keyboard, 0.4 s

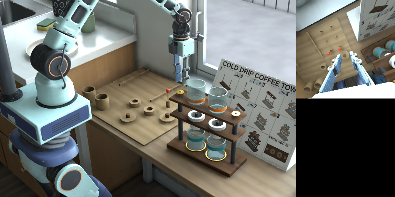R 94 944 1672, 0 100 0, 57 0 -82, 33. Base. Camera 1881, -2 53 85, 100 4 0

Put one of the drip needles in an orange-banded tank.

> a5 f45 w28 q2
